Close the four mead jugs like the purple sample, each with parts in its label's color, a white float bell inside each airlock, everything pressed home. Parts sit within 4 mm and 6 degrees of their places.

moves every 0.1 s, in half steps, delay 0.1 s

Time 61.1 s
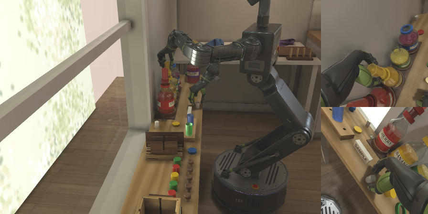C525 R545691670500600500404500471035t515521625i524571625m506570626r490541566l479540559e592641751 L501636681503600501573498432046t515485625i525424626m505425625r490458558l478460552e541595591

Rt500504500i500495500m500494500 L502426495500498500500t500499500m501498501r500501506
Rt500505500i500495500m500494500 L501424466500484500500
Rt500505500i500495500m500494500 L500438434503470501500m500499500r500501504l500500502
Rt500505500i500495500m500494500 L499454411504464501500r500500502
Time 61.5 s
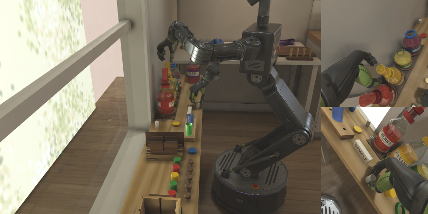C525 R545691671500600500404500471022t515526625i524565625m506562626r490541566l479540559e592641751 L500621674503600502581499441047t515484625i524423626m506423625r490459564l478461557e544591588

Rt500505500i500495500m500494500 L500470403502462499500r500500502l500500502
Rt499500500i500495500m500499500 L500488404502462499500
Ri500494500m500500499 L499502407502462499500l501500502
R503500501t500507498i500499499m500496498 L497520408502462499500
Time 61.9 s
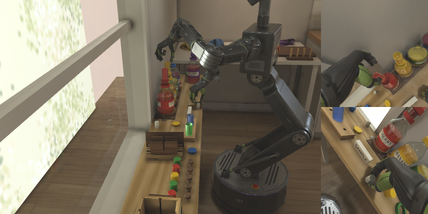C525 R545691670500600500404500471018t515526625i524559626m506560626r490541566l479540559e592641751 L499618653501600506594500467047t515484625i524423626m506422625r490459566l478461559e554595576

R503494501t502513497i499498499m500494498r500500498l500500498 L498534410503462501500
R503470501t502510498i499500499m500496499r500500497 L497548414503462501500
R498440501i499497499m500495498r500500497l500500497 L496558421500462500500
R491416503r500500497 L496564429500462500500
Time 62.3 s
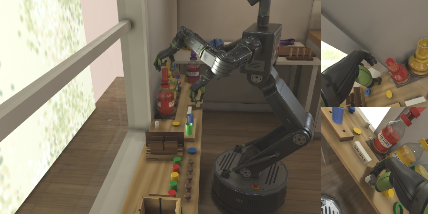C525 R544684670500600500404500471016t516529625i524561626m506559626r490541563l479540557e590638752 L497628634499600508600501496047t515484625i524423626m506422625r490459566l479461560e565600567

R479400507t500508498r500500497l500500498 L494570434503462501500
R473394507i499496499r500500497l500501498e467418503 L492576441503462501500
R473396507t500509498r500500497l501501498e465390504 L492578448502462499500
R469396509m499494498r500501498l500501498e472378505 L490582453502462499500
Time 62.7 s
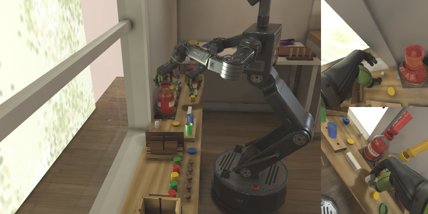C525 R539662672500600500404500471016t516529625i524561626m507559626r490541559l479541554e584620753 L495645620497600509597501525047t515484625i524423626m506422625r490459566l479461560e572602563

R467396509r500501498l500501498e483386500 L485586458501462502500
R463400509e492388496 L484588465501462502500
R459400510e499392490 L480588473503462501500e468502518
R454404514r499501499e505404485 L477590483503462501500e456512526
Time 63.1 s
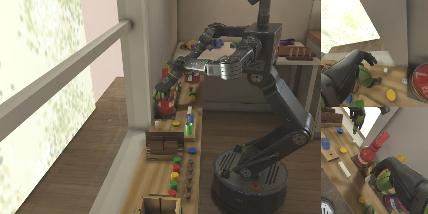C525 R532643673500600500404500471016t516529625i523561626m506559626r490541558l478541552e582601754 L491663613494599510588501548047t515484625i524423626m506422625r490459566l479461560e570602564

R450406515e508416480 L477588489503462501500e445514532
R442408516e508430474 L476574498501466502500e442508539
R433420519e505448465 L477562502501472502500
R421436521e501466453 L486534503501482502500
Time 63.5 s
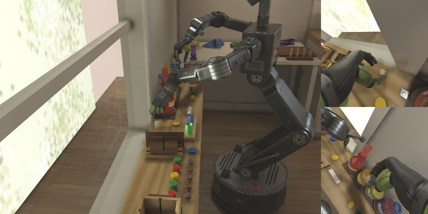C525 R518621677501600500404501471016t516529625i523560626m506559626r490542557l478542552e584580749 L485683611490599509571500571047t515484625i524423626m506422625r490459566l479461560e556605573

R412452522
R426478519t500511497i499495498m500494497r500501499l500500499
R445498517
R470504512
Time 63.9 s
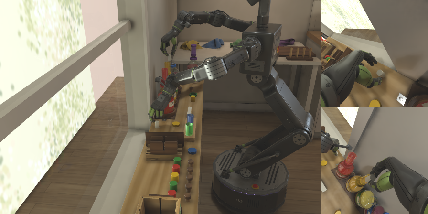C525 R501616681501600500404501470015t516529625i523560625m506558626r490543556l478542551e582580738 L484685611490599509568500573047t515484625i524423626m506422625r490459566l479461560e555605574

hold
hold
R504498501501502502500
hold
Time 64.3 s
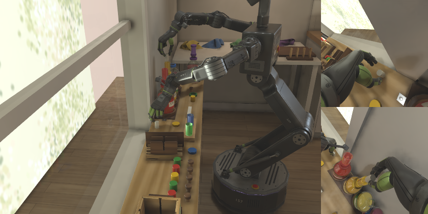C525 R500616682500600500404500471015t516529625i523560625m506558626r490543556l478542551e582580737 L484685611490599509568500573047t515484625i524423626m506422625r490459566l479461560e555605574

hold
R506508500501500504500t500508498i500497499m500495498 L501516502t500495500i500505500m500505500
R510518499500500506500t500503500i500499500m500498500 L501534504
R511534500499500504500t500499500i500501500m500501500 L504534505t500495500i500505500m500505500
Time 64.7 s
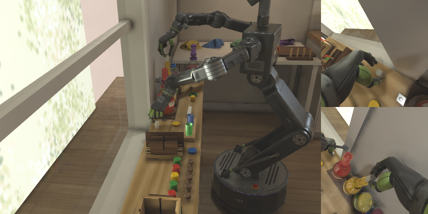C525 R500618681498600500404498471016t515528625i524560625m506559626r490543556l478542551e582581739 L484689612490599509568500573040t515481625i523426626m506426625r490459566l479461560e554606576

R506542500t500497500i500503500m500503500 L503522503t500495500i500505500m500505500
R504530501t500495500i500505500m500505500 L502510499t500495500i500505500m500505500
Rt500485499i500517500m500520499r500498503l501498502 Lt500495500i500506500m500505500
R504482501t500475499i500527500m500529499r500497504l501497503 Lt500495500i500506500m500505500
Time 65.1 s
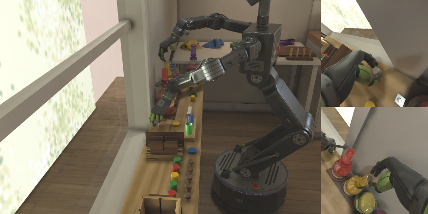C525 R500624681497600500404497471032t515521625i524568626m506568626r490542557l478541552e581584741 L484692612490599509568500573028t515475625i524433626m506432625r490459566l479461560e553607577

R508464506t500481500m500524499r500498506l501499505 Lt500495500i500506500m500505500
R540464529500498500500i500512500l500500503 Lt500495500i500506500m500505500
R571478551i500504500l500500502 Lt500495500i500506500m500505500
R584502564499498498500r500500502l500500502 L503496503t500500499i500501500m500505500
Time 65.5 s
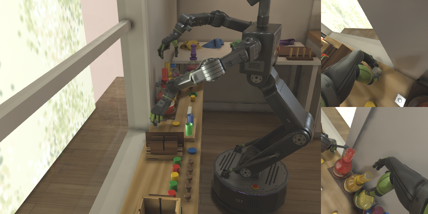C525 R508618686497600500405497470074t515502625i524591626m506591625r490540563l478539556e585579751 L484692612490599509568500573018t515471625i524439626m506438626r490459566l479461560e553607576

R583528562499496498500r500500502 L503492503t501494498i500503499m500501499
R577550556r500500502l501500502 L503470501t501489497i499504498m500502498r500500497l500499498
R570566548501498497500r500500502 L504440499t501490498l501500497
R562578544501496496500l500500501 L513416500500506500500r500500497l501500497
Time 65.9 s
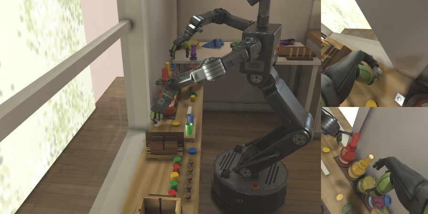C525 R522626697497600500405497469075t515502625i524591626m506591625r490540565l479539558e590580767 L484688612490599509568500573017t515470624i524439626m506438625r490459564l479461558e554606576

R554582540l500500501 L523402505500510500500m500503499r500500497l501500498
R547586539499498498500 L527396510500512500500r500500497l500500498
R544590535499496498500 L522394515502512499500t500491498i499506499m500504499r500500497l500500498
R537594532 L519396523501512497500t500490497i499506498m500505498r500500497l500500498
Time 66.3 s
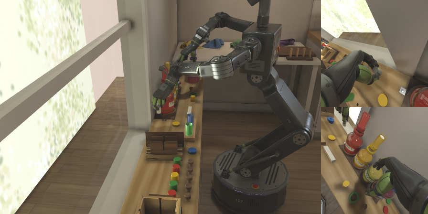C525 R534648706498600500406498466075t515502625i524591626m506591625r490540566l478539559e597591781 L489664614490599510574500567016t515470624i524439626m506438625r490460560l479461555e563603568

R531596529499498498500 L516398528499512498500l500499498
R528596526499498498500 L514398533500514500500r500499497l500499498
R528598524500498500500 L513400538500514500500
R525598523500496500500 L512402547500512500500l500499499
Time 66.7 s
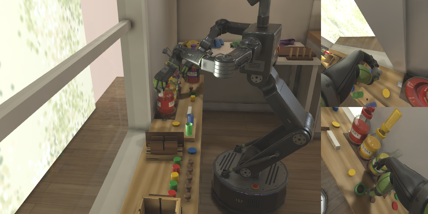C525 R539667712499600500406499465075t515502625i524591626m506591625r490540566l478539559e600600786 L491644619492599511580500560016t515470624i524439625m506438625r490459558l479460552e564601568

R521596522 L512406553500512500500e469478526
R515580518500498500500 L511412562500512500500r499499499l500499499e462470530
R511560513 L512418570500512500500t501491498i499505499m500504499l500499499e456466539
R507530508 L514438582500512500500t501493499i499504499m500503499r500499500e453466546
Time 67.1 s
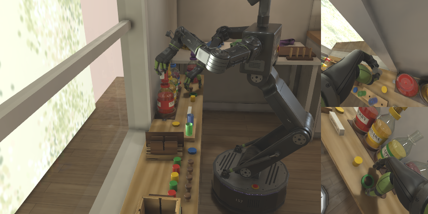C525 R543688716500600500407500463075t515502625i524591626m506591625r490540566l478539559e604615788 L494622634493599511585500552016t515470624i524439625m506438625r490458556l478458551e555595575

R505506502500500500500 L514456588500512500500l501500500
L515478579500510500500l501500501
L513496561500506500500t501492498
L507502533500504500500
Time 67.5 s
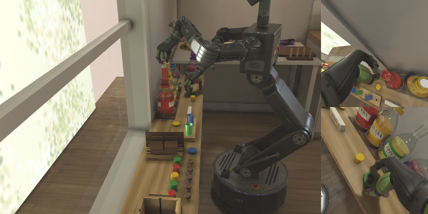C525 R544689716500600500407500463075t515502625i524591626m506591625r490540566l478539559e604616788 L497617650494599512589500546017t515470625i524439626m507438625r490458557l479458552e546590585

hold
R502498499 L503498501502500499500
hold
R501502502t500503500i500496500m500495501 Lt500494499i500503499m500502499
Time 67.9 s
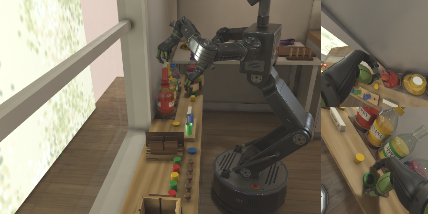C525 R544689716500600500407500463075t515502625i524591626m506591625r490540566l478539559e604616788 L497618651494599512589500545017t515470625i524439626m507438625r490458557l479458552e545589586

R498518505 L503506501498500501500t500498500i500501500m500501500
R494534506t500503500i500496500m500495500 L502518499496500499500t500501500i500499500m500499500
R497534503t500503500i500496500m500495500 L504532499t500503500i500497500m500497500
R500526500t500503500i500496500m500495500 L504538501t500505500i500495500m500495500
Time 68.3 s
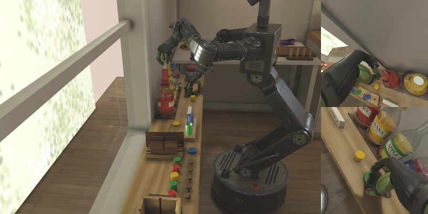C525 R542695717500600500407500463065t515505625i524586626m506585626r490540566l478539559e604620787 L497622651495599511589500545020t515472625i524437626m507436625r490458557l479458552e545591586

Rt500503500i500496500m500495500 L504528501t500515500i499483500m500484500r500500503l500500502
R503502501t500503500i500496500m500495500 Lt500519500i500479500m500480500r500501504l501502505
Rt500504500i500495500m501495500 L503482501t500514499l500501504
Ri500495500m501494500 L502464493t500507499r500503504
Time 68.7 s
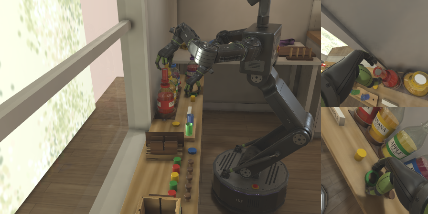C525 R542697717500600500407500463055t515509625i524580626m506579626r490540566l478539559e604621787 L497625651495599511589500545058t515490625i524417626m507417626r490458561l479460556e545592585

Rt500504500i500495500m500494500 L497472456500504500500r500502504l500500502
Rt499504500i500494500m500494500 L494494417497506499500
Rt499499500i500494500m500500499 L494520398497508499500r500500502
R502494499i500494500 L493540401497508499500l500501501
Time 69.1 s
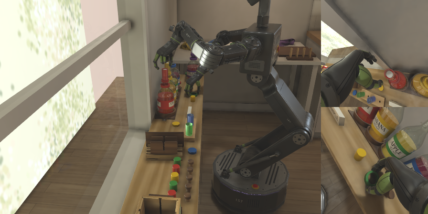C525 R542697717500600500407500463050t515510625i524574626m507575626r490540566l478539559e604621787 L495623636496599509591500542062t515492624i524415626m507415625r490461565l479460558e554596575

R503474501t501509499i500497499m500495498 L494554411496508499500r500499501
R501448504t502519498i499495498m499491498r500500497l501500497 L494562417496508499500
R494424502500504500500t502526496i499492497m499489497 L496568423496508499500l500500501
R487404498500508500500t501523496i499490498r500500497 L494570424496508501500
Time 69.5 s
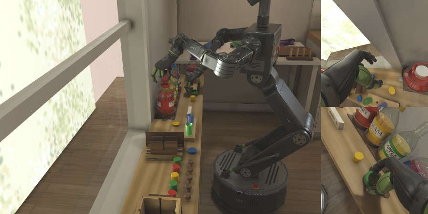C525 R542687717500600500407500464047t515512624i524573625m506574625r490540564l479539557e604615788 L493637617498600507593500536062t515492624i524415626m507415625r490460566l478461559e568601565

R482396498500510500500t501523496i499489498m500487497r500500497l501500498 L495574425496508501500l501500501
R478398497499510498500l501501498 L496576429498506501500e547514482
R473398497500510500500r500500497l500500498 L495578432497506499500e536512487
R470400498500510500500r500500497l500500498 L494580434496508499500e528508490
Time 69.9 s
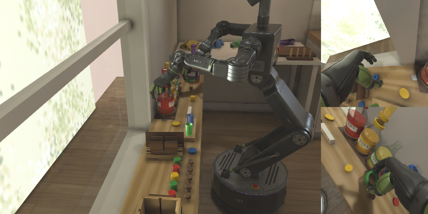C525 R537664716500600500404500471047t515512624i524573625m506574625r490540561l479540555e602601787 L491655601499600505595500530062t515492624i524415626m507415625r490460566l479461560e578604560

R461402497500510500500 L495582436496508501500e523502492
R454410495500510500500r500501498l500501498 L498584439496508499500e511500496
R442416491500512500500 L498584439496508499500e502498499
R430430488500512500500 L497582444496506501500e491498503
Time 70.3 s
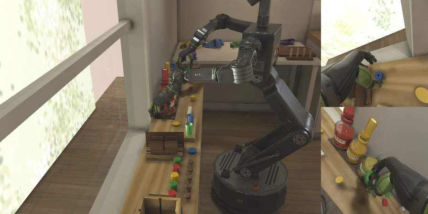C525 R526644715500600499402500479047t515512624i524573625m506574625r490541558l479540552e597589781 L490674587500600502597500524062t515492624i524415626m507415625r490460566l479461560e581604559

R414456485501510502500r500501499l500501499 L497568455496504501500e485498505
R408482486501510502500 L498550469498504501500e486504507
R424504488501508502500 L499524485e491502503
R446512491501506502500r499501499l500501499
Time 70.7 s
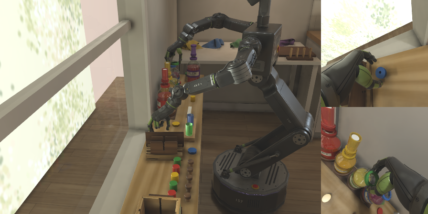C525 R507639712501600499401501486047t515512624i524573625m506574625r490541557l478541551e589589768 L488686580500600500598500521062t515492624i524415626m507415625r490460566l479461560e578604560

R473510497 L504496501498500501500
hold
hold
hold
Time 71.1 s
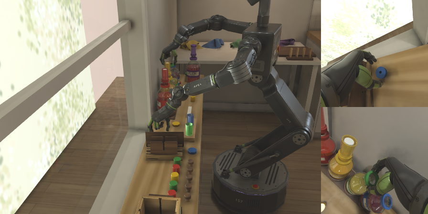C525 R504641711500600500401500488047t515512624i524573625m506574625r490542556l478542551e587590765 L489686579500600500598500521062t515492624i524415626m507415625r490460566l479461560e578604560

R501504497508500497500
R502510493513500493500e488508470
R502510493e488514477
R504510499e493518492 L503496501
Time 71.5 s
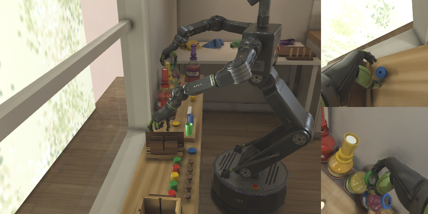C525 R504643710503600505401504488047t515512624i524573625m506574625r490542556l478542551e585592761 L489686579500600500598500521062t515492624i524415626m507415625r490460566l479461560e578605560

R505510502500500500500e497516499
R505512502
R503506501
hold
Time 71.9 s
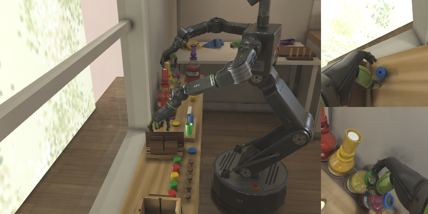C525 R504645711504600505401504488047t515512624i524573625m506574625r490542556l478542551e585594762 L489686580500600500598500521062t515492624i524415626m507415625r490460566l479461560e578605560

hold
hold
R503514501t501518498i499492499m500490497r500501500 L503518503t500494500i500504500m500505500
R504528501t500506500i500497500m500497499 L503536503
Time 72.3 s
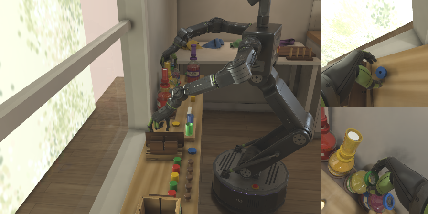C525 R504647710503600505401504488047t515512624i524573625m506574625r490542556l478542551e585595762 L489688580500600500598500521060t515491624i524416626m507416625r490460566l479461560e578604561

R504530501t500499500i500501500m500501500r500499500 L503536501t500495500i500504500m500505500
R503520501t500497500i500503500m500503500r500499500e497524497 L503522501t500496500i500504500m500505500
Rt500496500i500505500m500505500e497526497 L503510501t500496500i500505500m500505500
R504492501t500492500i500512500m500513500r500499504l501498503 Lt500496500i500506500m500505500
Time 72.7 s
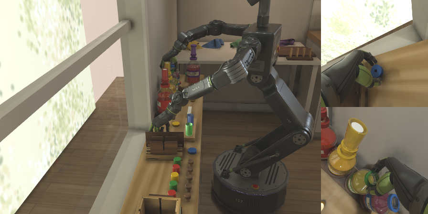C525 R504652710504600505401504488054t515508624i524576625m506577625r490542556l478542551e585599762 L489694580500600500598500521047t515484624i524422626m507423625r490460566l479461560e574605562

R503458501t500497500m500510500l500499503 Lt500496500i500506500m500505500
R505426507500502500500t500501500r500499507l501498505 Lt500496500i500506500m500505500
R518426538498512501500m500501500l500499503 Lt500496500i500507500m500505500
R532446574496522501500r500500504 Lt500501500i500507500m500501500
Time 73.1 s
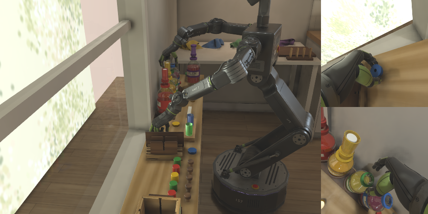C525 R505640713503600505400504492066t515506624i524587625m506587625r490540563l478540556e586593765 L489694580500600500598500521038t515482624i524429626m507428626r490460566l479461560e574604562

R534466598496524499500l500500502 Lt500496499i499503499m500502499
R530478604496526499500r500500502 L503492503t501488498i499504498m500505498r500500498l500500498
R526492605496526499500 L503474501t501485497i499504498m500505498r500500497
R524498604496526499500l501500502 L503450503t501487498i499505499l500500497
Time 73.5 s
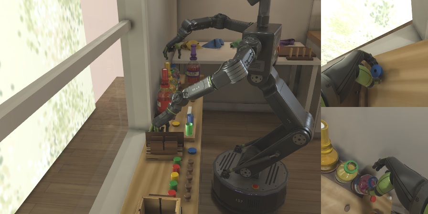C525 R511635732503600501400503509065t515507624i524587625m506587625r490540566l478540558e594591776 L489693580500600500598500521037t515481624i524430625m507429625r490460565l479461558e574604562

R524504604496526501500 L512428523501500502500t501487498i499506499m499506498r500500497
R524510604496526501500 L521414548i499507499r500500497l501499498
R524516604496524499500 L527410558499500503500t501486498m500507498r500500497l501499498
R522520605496524499500 L529412560499502503500t501485497i499508498m500508498r500500497l500499498e527508493
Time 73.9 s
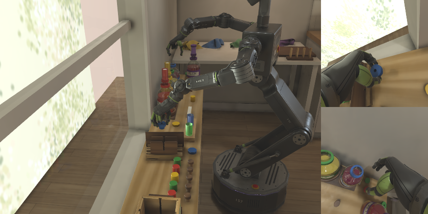C525 R517637758502600496405503530065t515507624i524587625m506587625r490540566l479540559e606593791 L493675588498600499598502521036t515480624i524430626m506429625r490460561l479460555e583604559

R521524603496526501500 L530416562501502502500t501483497i499509498l500500498
R522528600496526501500 L529418564501500502500m500509498r500499497l500500498
R524532598496526501500 L532420567499500503500t501482496l500499498
R525538597496526501500 L533420569499500504500
